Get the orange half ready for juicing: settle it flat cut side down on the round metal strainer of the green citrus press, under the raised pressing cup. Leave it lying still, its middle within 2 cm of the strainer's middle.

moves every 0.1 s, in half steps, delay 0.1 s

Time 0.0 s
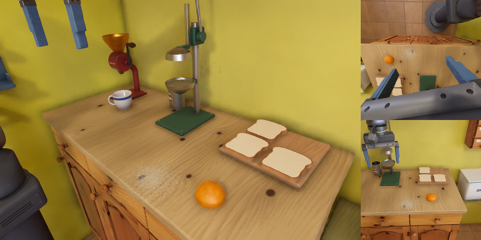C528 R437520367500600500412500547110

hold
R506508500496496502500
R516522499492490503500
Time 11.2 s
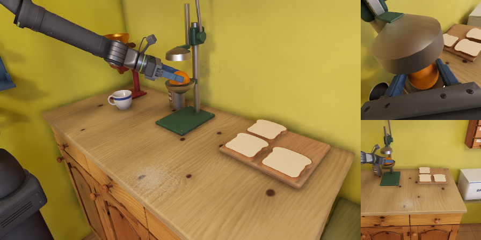C528 R494565450590542511512500401068

R500508500
hold
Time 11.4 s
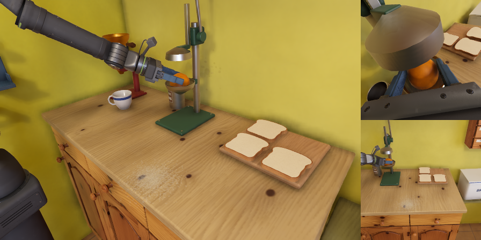C528 R494566450590542511512500401068

hold
R500500500500500500508
hold
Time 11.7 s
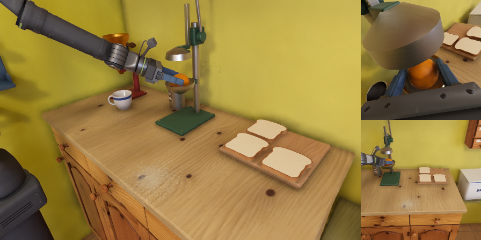C528 R494567450590542511512500401068

hold
hold
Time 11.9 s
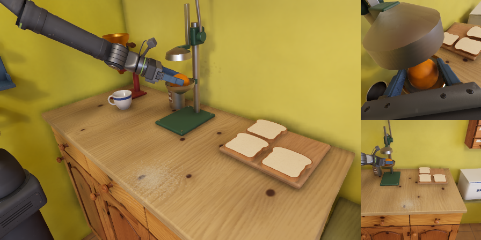C528 R494567450590542511512500401076

R490496499500500500505
R476488498
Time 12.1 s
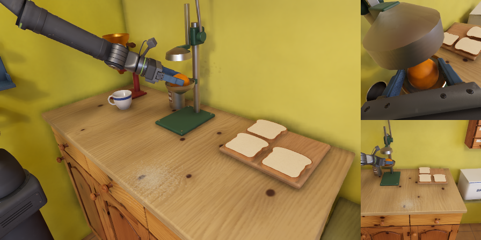C528 R494567450590542511512500401081

R454478495500500500511
R430476491
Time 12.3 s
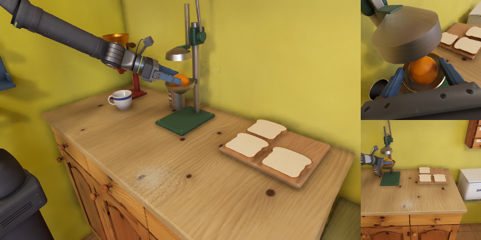C528 R490565450590542511512500401091

R418474490
R414476490
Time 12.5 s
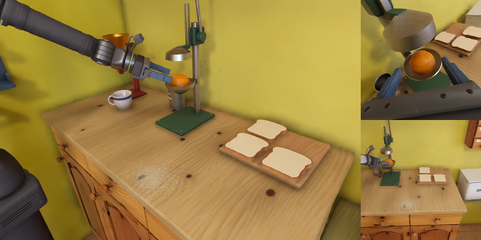C528 R481562449590542511512500401092

R426482491
R446488494
